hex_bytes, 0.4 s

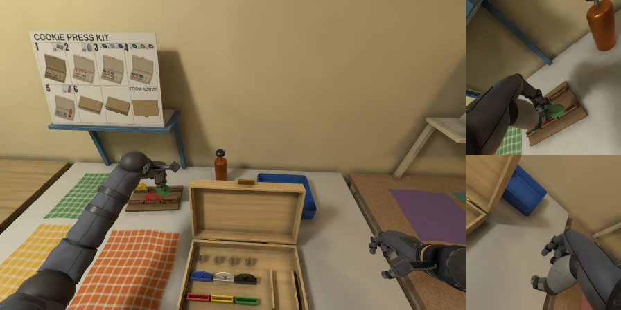R 379 537 236, 0 100 -1, 3 1 100, 27, tips 15 18 124, 15 76 125, 6 44 75, -10 40 66, -22 39 59. L -265 549 517, -5 100 1, 4 1 -100, 0, tips 15 -38 124, 23 -51 126, 6 -51 125, -10 -43 56, -22 -42 51. Base. Head 1 38. Camera 689, 0 62 79, 100 0 0

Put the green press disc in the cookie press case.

800800800800800800B8F8008008008008008008008008008008008008008008007D3B387AE8407FA86DFFE800800800800800800800800800800800800800800800800800800800800
